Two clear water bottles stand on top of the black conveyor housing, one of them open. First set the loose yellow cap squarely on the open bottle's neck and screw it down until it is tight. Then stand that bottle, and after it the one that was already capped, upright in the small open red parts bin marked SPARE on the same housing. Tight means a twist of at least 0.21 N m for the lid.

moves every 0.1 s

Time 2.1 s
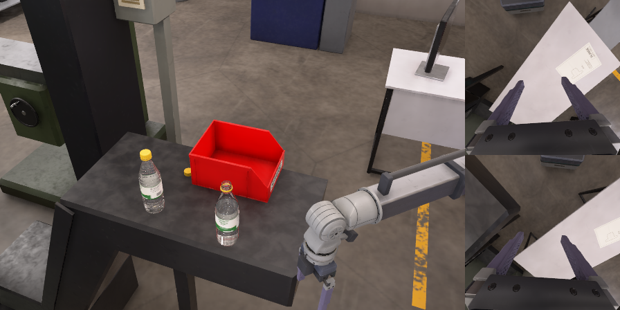C539 R550714384500600500539500408080e573651394 L583714306500600500540500408080e606651316

R501499500500500500472 L501499500
R501499504500502500500 L498499505501498501500
R502499510499506501500 L494499512501495503500
R504499521498513501500 L488498523503490505500
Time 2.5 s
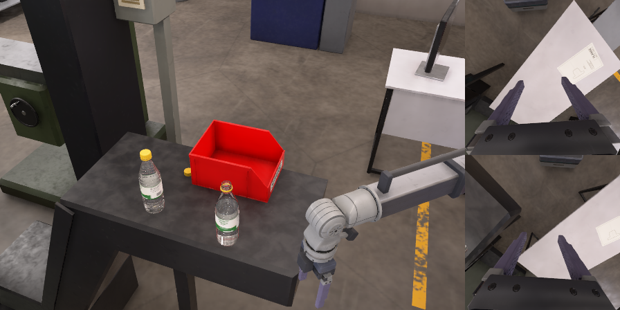C539 R550714385500600500536500407067e573651395 L582714307498600501542501409080e606651317

R506498531497519501500 L483497533505485506500
R506498540496524501500 L477497541506481508500
R507498545495527501500 L474496547507478509500
R507498547495528500500 L473494549509477509500
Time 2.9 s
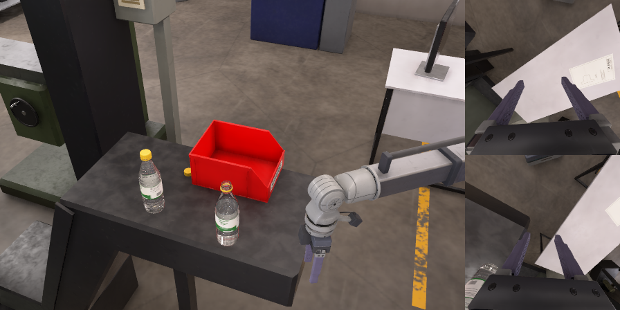C539 R552714400498600495506495400052e577651411 L573713323488599506562513423080e605651327

R507498548495529499500 L472493550511477509500
R506498546495529499500 L472492549511477509500
R506498547495529499500 L471491550512477508500
R506497548494529499500 L471490551513477508500
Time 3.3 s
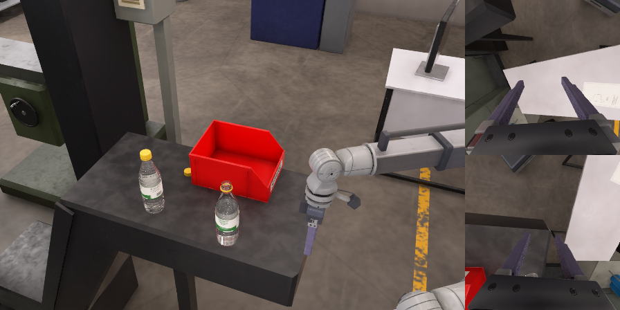C539 R554714421495599488461487409052e582651430 L560711345471594516582533454080e603651340

R506497547494528498500 L472488550514478507500
R505497547494528498500 L472487550515478507500
R504497547494528497500 L471486551516478506500
R503497547494528497500 L471485551517478506500
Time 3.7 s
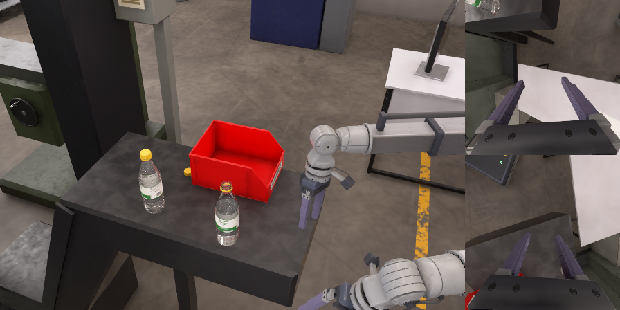C539 R556713440493598481429482432052e586651450 L548706366457587524588546489080e600651353

R503497546494527497500 L472484550517479505500
R501496545493526497500 L473483549518480505500
R500496545493525496500 L472482549519481505500
R497496543493524496500 L472481548520482504500
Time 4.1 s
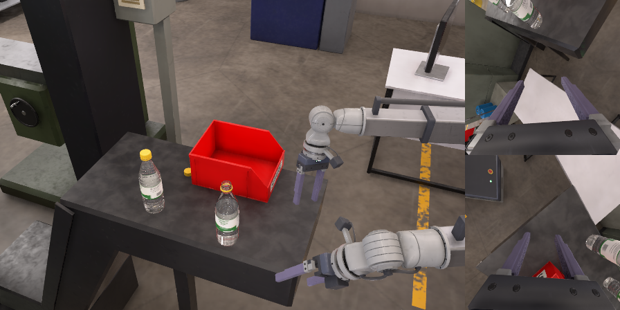C539 R556712459490596475409481464052e588651469 L537700386444577531583549526080e597651367

R495496542493523496500 L472480548520482504500
R493495541492522496500 L473480548520483503500
R490495541492521495500 L474478549521484503500
R488495540492519495500 L474478548522485503500
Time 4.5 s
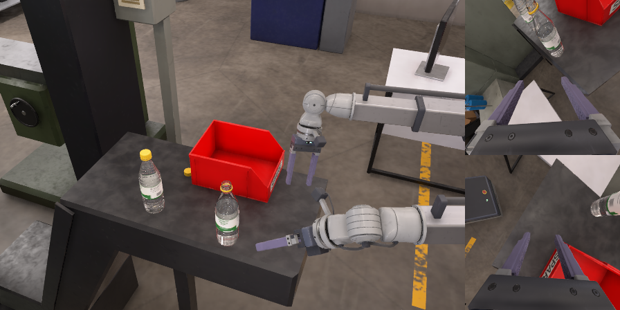C539 R553710474487594469402484492052e586651487 L527693404435567536573542554080e593651381

R485494539492518495500 L473477548523485503500
R484494537492518495500 L473476548523486502500
R482494536492517495500 L474476547523487502500
R481493534493515496500 L475476545522489501500
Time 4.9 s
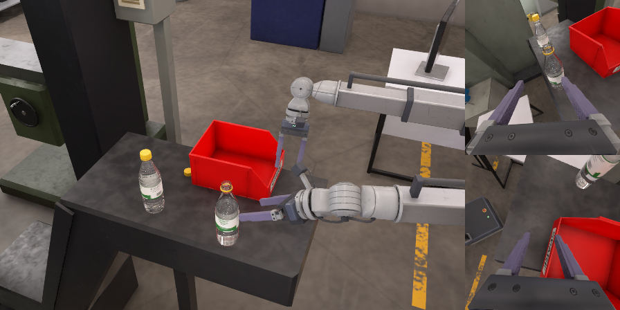C539 R546709491485591461402493521052e580651505 L514684426425552542558519579080e587651395

R482493531493513496500 L477477541521490501500
R485494525494511496500 L482480533518492501500
R489495517496508497500 L488484524513494501500
R494496509498504498500 L493490513507497501500
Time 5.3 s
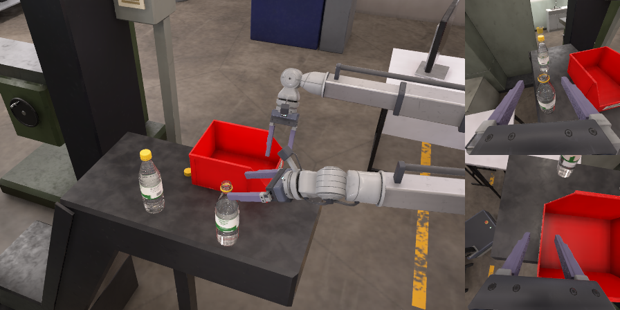C539 R539707501484588456406500534052e574651517 L507678439420542544549501587080e582651406

L498494505
hold
hold
L501498498500500500500
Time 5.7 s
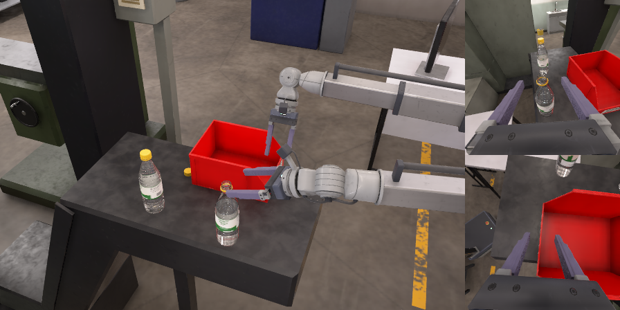C539 R539707501484588456406500535052e573651519 L507677439420541544549500587080e582651407

L501498499
hold
L502498499
hold
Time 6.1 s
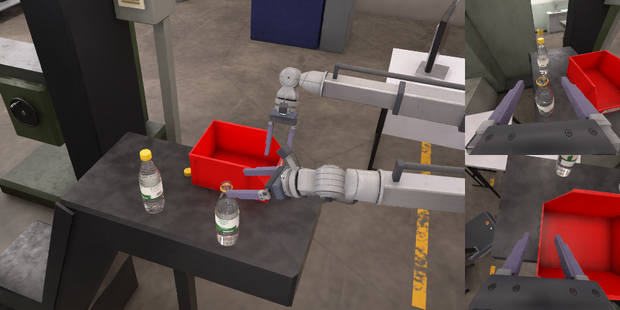C539 R539707501484588456406500535052e573651519 L507677439420541544549500587080e582651407

L502498498
hold
hold
hold
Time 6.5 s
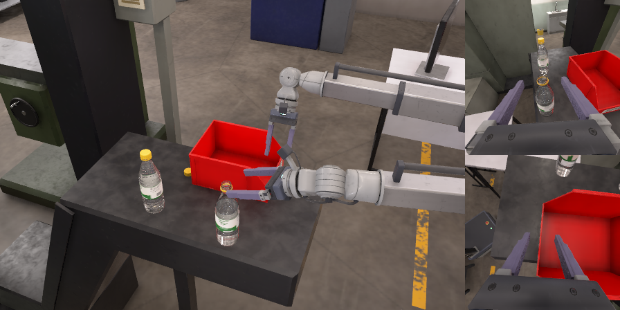C539 R539707501484588456406500535052e573651519 L507677439420541544549500587080e582651407

R501500500 L501500499
R501506500e501508501 L501506499e500508500
R501515499e501516500 L501515499e500516500
R501523499e500522499 L501523499e500522501
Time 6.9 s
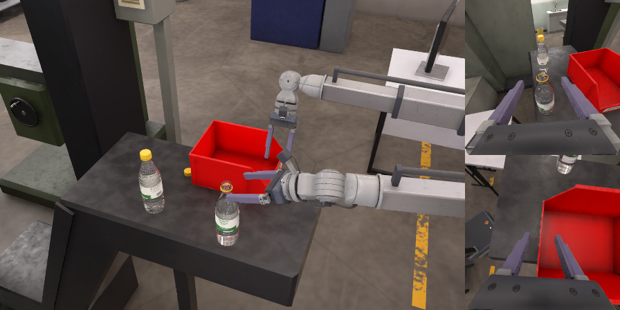C539 R539711501484588456406500535052e573654519 L507681439420541544549500587080e582654407

R501528499e500524497 L501528499e499524501
R501528499e500524497 L502528500e499524501
R501526499e500524498 L502526500501500501500e499524501
R501524499e501524501 L502522499e500524500
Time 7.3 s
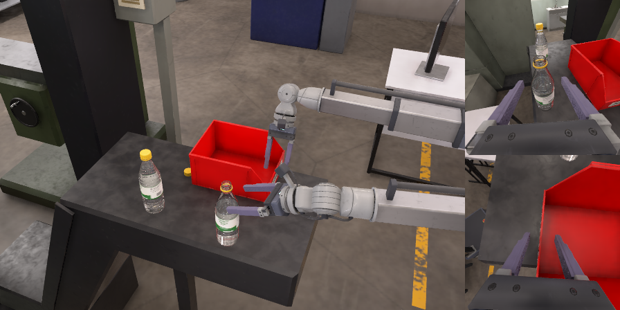C539 R539722501484589457406500535052e572664518 L507692439421542544549500587080e582664407

R501518499e502522504 L501516499e501522499
hold
hold
hold
